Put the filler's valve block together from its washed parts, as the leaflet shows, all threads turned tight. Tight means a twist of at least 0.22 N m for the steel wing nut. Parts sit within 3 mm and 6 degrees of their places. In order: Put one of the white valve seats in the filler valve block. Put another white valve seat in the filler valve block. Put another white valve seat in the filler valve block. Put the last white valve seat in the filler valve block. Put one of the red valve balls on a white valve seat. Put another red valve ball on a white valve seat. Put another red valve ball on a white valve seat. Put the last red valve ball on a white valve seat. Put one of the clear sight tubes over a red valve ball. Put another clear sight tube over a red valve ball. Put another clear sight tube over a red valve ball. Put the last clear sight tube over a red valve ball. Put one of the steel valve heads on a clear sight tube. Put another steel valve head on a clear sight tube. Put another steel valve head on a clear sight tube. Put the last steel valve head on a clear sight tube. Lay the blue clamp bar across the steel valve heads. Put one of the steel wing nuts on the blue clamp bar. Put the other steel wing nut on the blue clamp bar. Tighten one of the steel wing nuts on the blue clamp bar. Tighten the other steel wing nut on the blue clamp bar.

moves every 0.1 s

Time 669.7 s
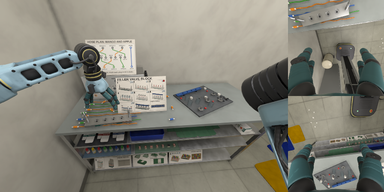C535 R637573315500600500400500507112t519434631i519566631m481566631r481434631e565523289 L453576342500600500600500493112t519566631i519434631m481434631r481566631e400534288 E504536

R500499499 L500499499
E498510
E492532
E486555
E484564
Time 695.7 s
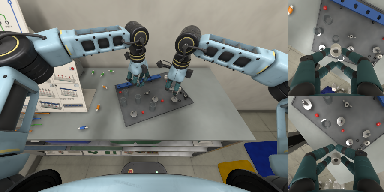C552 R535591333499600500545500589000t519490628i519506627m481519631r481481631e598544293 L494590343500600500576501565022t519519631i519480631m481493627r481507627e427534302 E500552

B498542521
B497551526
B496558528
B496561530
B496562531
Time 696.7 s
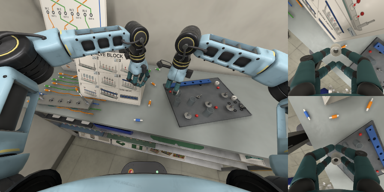C552 R536590333501600500545500589000t519490628i519506627m481519631r481481631e602544293 L496590343501600500576500565022t519519631i519480631m481493627r481507627e431534302 E500552

B499518509
B500508504
B502508504
B504519509
B506532516
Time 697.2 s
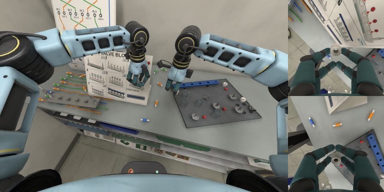C552 R535591333500600500545500589000t519490628i519506627m481519631r481481631e596544294 L495590343500600500576500565022t519519631i519480631m481493627r481507627e426534303 E500552

B507543522
B508552526
B509558529
B510561530
B510561530
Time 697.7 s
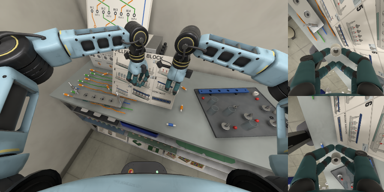C552 R536590333500600500545500589000t519490628i519506627m481519631r481481631e600544293 L495590343500600500576500565022t519519631i519480631m481493627r481507627e430534302 E500552

B509559529
B508554527
B507546523
B506536518
R504499498 B504524513
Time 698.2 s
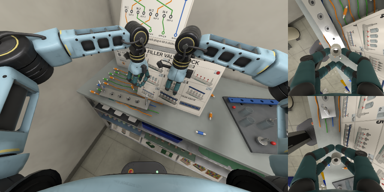C552 R536590332501600500545500589000t519490628i519506627m481519631r481481631e602544292 L496590342501600500576499565022t519519631i519480631m481493627r481507627e432534302 E500552

B502511506
hold
hold
hold
hold
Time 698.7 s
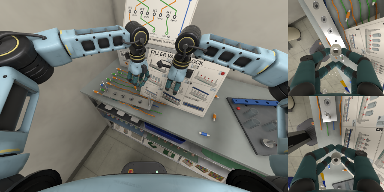C552 R535590333500600500545500589000t519490628i519506627m481519631r481481631e599544293 L495590343500600500576500565022t519519631i519480631m481493627r481507627e429534302 E500552

hold
hold
hold
hold
hold
